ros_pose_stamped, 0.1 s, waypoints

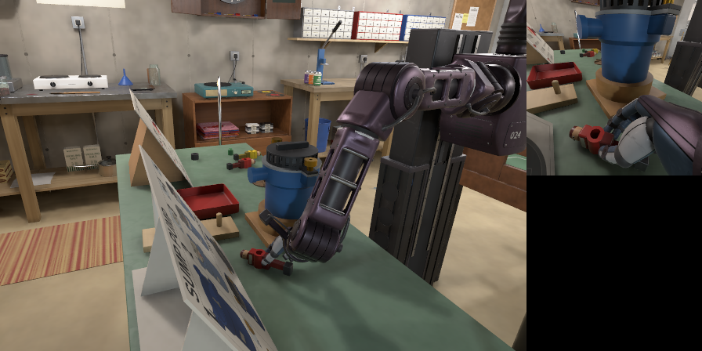R -5 -609 828, -50 -35 -79, -57 82 0, 15, tips 13 21 105, 21 48 106, 6 49 106, -8 34 55, -18 33 50. Base. Camera 501 -923 1245, -80 46 -37, 49 87 3
pose: {position: {x: -0.0051, y: -0.6090, z: 0.8280}, orientation: {x: 0.284, y: -0.903, z: 0.097, w: 0.306}}
gripper: {position: 0.0152}
thumb: {thumb_x: 0.0125, thumb_y: 0.0207, thumb_z: 0.1048}
index: {index_x: 0.0207, index_y: 0.0480, index_z: 0.1060}
middle: {middle_x: 0.0057, middle_y: 0.0490, middle_z: 0.1056}
ring: {ring_x: -0.0085, ring_y: 0.0343, ring_z: 0.0550}
little: {little_x: -0.0179, little_y: 0.0328, little_z: 0.0499}
base: {forward: 0.0000, left: 0.0000, turn_left: 0.000}

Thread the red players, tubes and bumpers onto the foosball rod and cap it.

pose: {position: {x: -0.0046, y: -0.6089, z: 0.8291}, orientation: {x: 0.284, y: -0.903, z: 0.097, w: 0.306}}
gripper: {position: 0.0014}
thumb: {thumb_x: 0.0155, thumb_y: 0.0457, thumb_z: 0.0968}
index: {index_x: 0.0187, index_y: 0.0390, index_z: 0.1020}
middle: {middle_x: 0.0047, middle_y: 0.0391, middle_z: 0.1006}
ring: {ring_x: -0.0084, ring_y: 0.0343, ring_z: 0.0530}
little: {little_x: -0.0179, little_y: 0.0328, little_z: 0.0479}
base: {forward: 0.0005, left: -0.0003, turn_left: 0.001}
